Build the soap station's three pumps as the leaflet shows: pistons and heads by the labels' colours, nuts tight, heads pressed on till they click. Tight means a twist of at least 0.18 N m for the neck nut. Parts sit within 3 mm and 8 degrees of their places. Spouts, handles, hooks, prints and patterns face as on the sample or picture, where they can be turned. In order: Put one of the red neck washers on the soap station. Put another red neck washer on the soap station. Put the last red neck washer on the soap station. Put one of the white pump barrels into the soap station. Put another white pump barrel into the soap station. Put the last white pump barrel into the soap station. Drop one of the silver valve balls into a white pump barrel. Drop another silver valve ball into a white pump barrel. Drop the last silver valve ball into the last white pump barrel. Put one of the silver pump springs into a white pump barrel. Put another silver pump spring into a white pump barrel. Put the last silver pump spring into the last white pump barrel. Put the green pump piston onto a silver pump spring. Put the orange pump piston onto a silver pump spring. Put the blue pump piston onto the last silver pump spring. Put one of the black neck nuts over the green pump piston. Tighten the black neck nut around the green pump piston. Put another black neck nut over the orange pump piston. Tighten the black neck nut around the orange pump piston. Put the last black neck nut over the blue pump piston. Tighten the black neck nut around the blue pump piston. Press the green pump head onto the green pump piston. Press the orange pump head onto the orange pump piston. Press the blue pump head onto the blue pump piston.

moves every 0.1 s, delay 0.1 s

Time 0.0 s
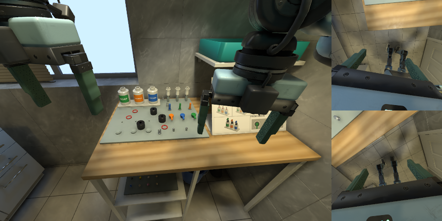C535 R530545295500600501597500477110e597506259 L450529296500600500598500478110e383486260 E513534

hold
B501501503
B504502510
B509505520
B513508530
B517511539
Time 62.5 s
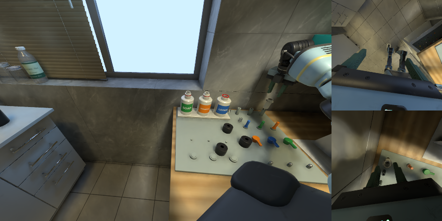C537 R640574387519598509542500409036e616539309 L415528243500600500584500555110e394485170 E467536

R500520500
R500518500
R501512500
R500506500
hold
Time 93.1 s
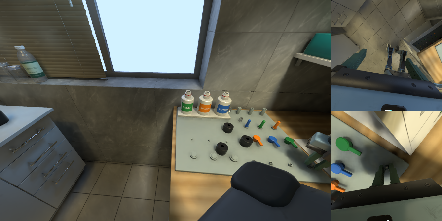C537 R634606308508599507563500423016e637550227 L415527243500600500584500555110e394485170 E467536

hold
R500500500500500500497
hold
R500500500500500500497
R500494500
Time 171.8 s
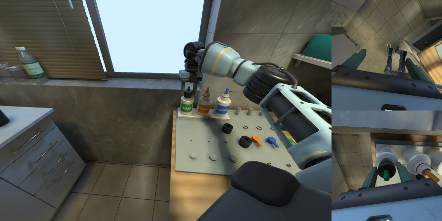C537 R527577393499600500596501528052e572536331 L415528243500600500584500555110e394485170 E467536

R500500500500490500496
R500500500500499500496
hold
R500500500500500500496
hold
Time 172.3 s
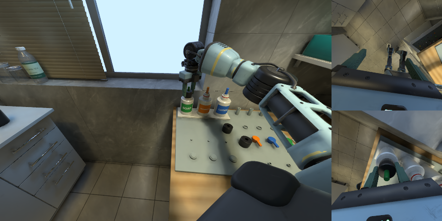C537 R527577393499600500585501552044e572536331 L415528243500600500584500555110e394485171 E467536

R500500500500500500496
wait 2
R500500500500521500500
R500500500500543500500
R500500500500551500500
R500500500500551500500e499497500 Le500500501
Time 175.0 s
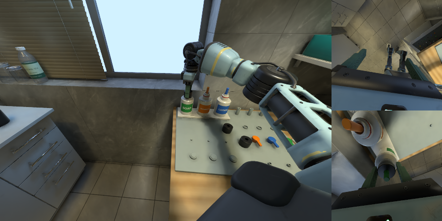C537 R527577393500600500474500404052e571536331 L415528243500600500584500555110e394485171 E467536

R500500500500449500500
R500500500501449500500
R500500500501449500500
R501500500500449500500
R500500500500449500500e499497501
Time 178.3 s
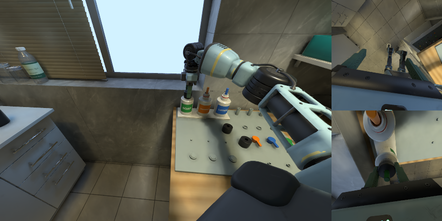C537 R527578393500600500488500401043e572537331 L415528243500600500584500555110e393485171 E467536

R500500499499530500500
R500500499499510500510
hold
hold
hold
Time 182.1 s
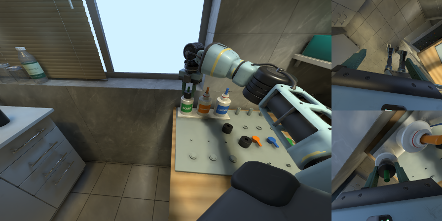C537 R527578393499600500575501433043e572537331 L415528243500600500584500555110e394485171 E467536

R500501500499552500500
R500501500499551500500
R500501500499551500500
R500501500499551500500
R500501499499547500500
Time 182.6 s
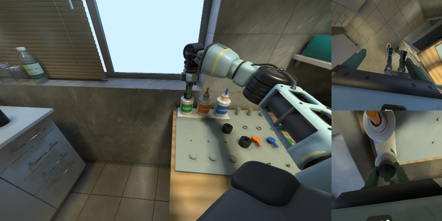C537 R527578393500600501487501401043e572537331 L415528243500600500584500555110e393485171 E467536

R500500499499530500500
R500500499499511500510
R500500499499502500509
hold
hold
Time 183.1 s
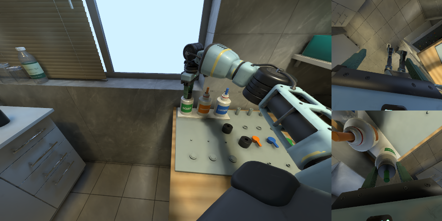C537 R527578393500600500444500417052e572537331 L415528243500600500584500555110e393485171 E467536

R500500501500496500500
R500500500500478500500
R500500500500459500500
R500500500500451500500
R500500500500449500500e501496500
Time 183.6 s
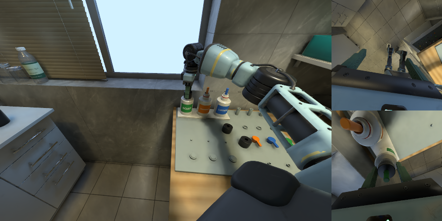C537 R527578393500600500474500404052e572537331 L415528243500600500584500555110e393485171 E467536

R500500500500449500500
R500500500500449501500
R500500500500449501500
R500500500500449500500
R500500500500449500500
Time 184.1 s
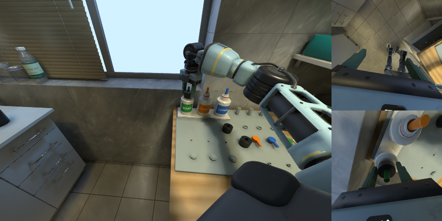C537 R527578393499600500564500423052e572536331 L415528243500600500584500555110e394485171 E467536

R500500500500449500500
R500500500501449500500
R500500500501449500500
R500500500500449500500
R500500500500452500496
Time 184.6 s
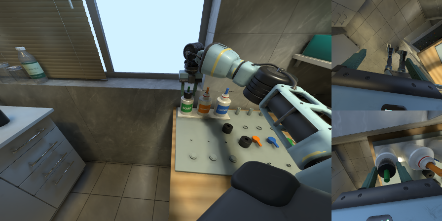C537 R527578393499600500600500509052e572537331 L415528243500600500584500555110e394485171 E467536

R500500500500470500500
R500500500500490500496
hold
R500500500500500500496
hold
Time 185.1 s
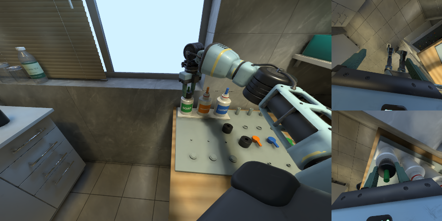C537 R527578393499600500585501552044e572537331 L415528243500600500584500555110e394485171 E467536

R500500500500500500496
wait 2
R500500500500522500500
R500500500500543500500e500497500 Le500500501
R500500500500550500500
R500500500500551500500
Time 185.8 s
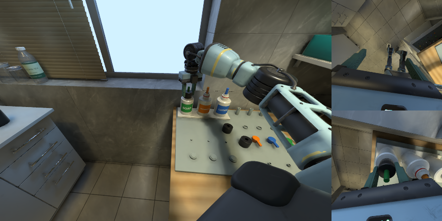C537 R527578393499600500597501523044e572536331 L415528243500600500584500555110e394485171 E467536

R500500500499551500500
R500500500499551500500
R500500500500551500500
R500500500500551500500
R500500500499552500500
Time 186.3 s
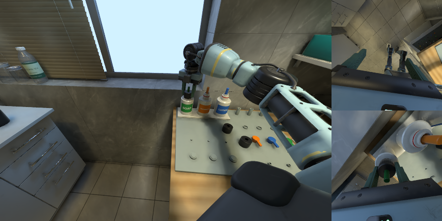C537 R527578393499600500575501434044e572537331 L415528243500600500584500555110e394485171 E467536

R500500500499552500500e499497500
R500500500499551500500
R500500500499551500500
R500500500499551500500
R500500499499548500500
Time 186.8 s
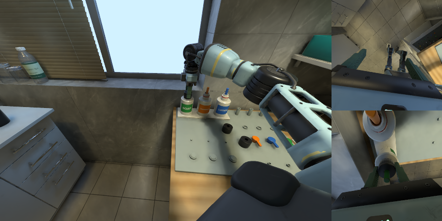C537 R527578393500600501488501401044e572537331 L415528243500600500584500555110e393485171 E467536

R500500499499531500500
R501500499500511500510
R500500499500502500509
hold
R500500500
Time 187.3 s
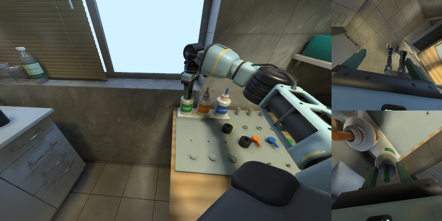C537 R527578393499600501445500416052e572537331 L415528243500600500584500555110e393485171 E467536

R500500500500497500500
R500500500500478500500
R500500500500457500500
R500501500500448500500
R500500500500450500496
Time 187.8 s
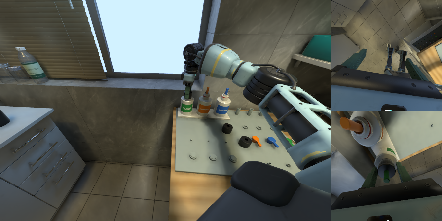C537 R527578393500600500475500403052e572537331 L415528243500600500584500555110e393485171 E467536

R500500500500469500500
R500500500500489500496
hold
R500500500500501500496
R500500500500501500500
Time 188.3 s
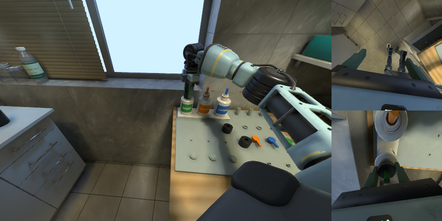C537 R527578393500600500523500403045e572537331 L415528243500600500584500555110e393485171 E467536

R500500500500500500496
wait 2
R500500500500517500500
R500500500500534500500e501496500
R500500500500540500500
R500500500500538500500
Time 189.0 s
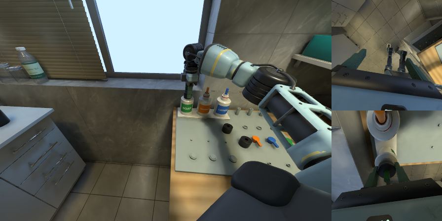C537 R527578393500600500499500400044e572536331 L415528243500600500584500555110e393485171 E467536

R500500500500524500500
R501500500500509500500
hold
hold
hold
R501500499500510500500
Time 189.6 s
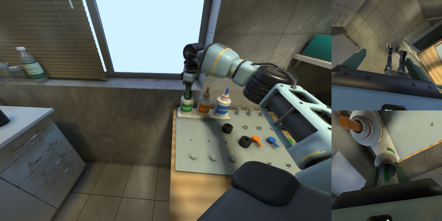C537 R527578393500600500464500407044e572536331 L415528243500600500584500555110e394485171 E467536

R501500499499517500500
R500500500499513500500
hold
R499500500500501500506
hold
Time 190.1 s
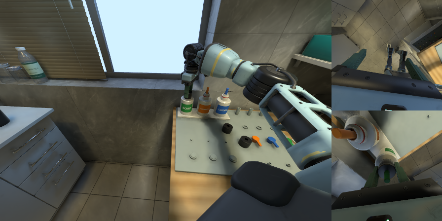C537 R527578393500600500449500414043e572536331 L415528243500600500584500555110e393485171 E467536

hold
hold
R499500500500500500506
hold
hold
R499500500500500500510
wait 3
R500495501
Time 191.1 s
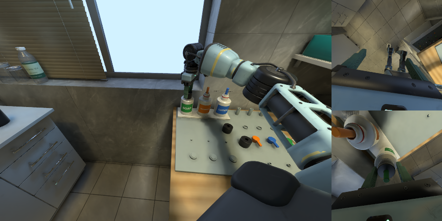C537 R527578393500600500449500414053e572536331 L415528243500600500584500555110e394485171 E467536

R500486501
R500477500
R500471499
R501469499501499500500
R504472497501497500500
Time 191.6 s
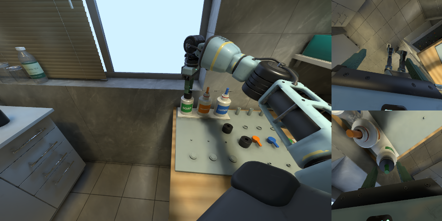C537 R527569393500600500449499414053e570532331 L415528243500600500584500555110e393485171 E467536

R512482491500493500503
R521496484499487500500
R530507478499481500500
R536513473500477500500
R539515471500475500500
